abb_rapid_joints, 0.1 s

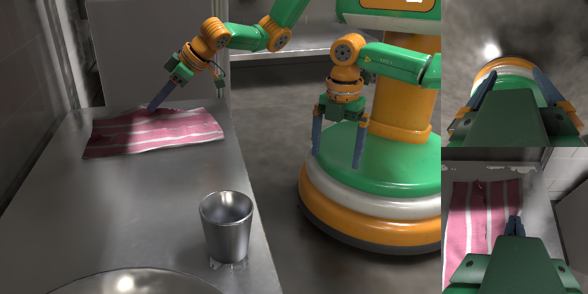R joints -4 30 12 106 -3 -77 50, 372 -443 339, 41 -56 -72, -80 -60 1, 2. L joints 37 0 -83 96 37 -98 88, 224 -40 266, 0 0 -100, 0 -100 0, 80. Torso joints 298. Camera 901 220 682, -66 -57 -49, -63 77 -4
T_ROB_R: MoveAbsJ [-3.7,29.9,11.9,105.8,-2.7,-77.4,50.1], vmax, fine, tool0;
T_ROB_R: g_MoveTo 1.7;
T_ROB_L: MoveAbsJ [36.9,0.5,-83.3,95.8,37.2,-98.3,87.8], vmax, fine, tool0;
T_ROB_L: g_MoveTo 80.0;
Set_torso [298.3];

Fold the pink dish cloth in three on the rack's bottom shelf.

T_ROB_R: MoveAbsJ [1.4,30.2,10.0,110.2,-2.9,-86.2,48.9], vmax, fine, tool0;
T_ROB_R: g_MoveTo 2.6;
T_ROB_L: MoveAbsJ [36.8,0.6,-83.3,96.0,37.1,-98.3,87.9], vmax, fine, tool0;
